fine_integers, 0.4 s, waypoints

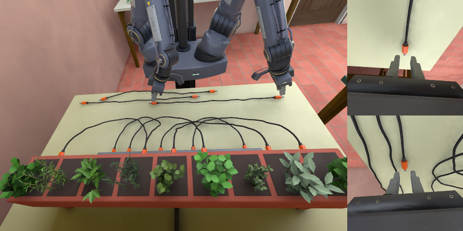R 333 -156 53, 0 -43 -90, 100 -1 0, 24. L 340 428 52, 0 43 -90, -100 2 1, 24. Base. Camera 868 2 583, -61 -9 -78, -1 99 -10
33260,-15586,5256,19882,19683,-4446,2387,33990,42781,5217,-19605,19953,4447,2386,0,0,0

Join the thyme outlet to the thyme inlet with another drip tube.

33233,-15564,1650,19883,19682,-4442,2387,34088,42740,1707,-19648,19995,4347,2386,-25,1,-1
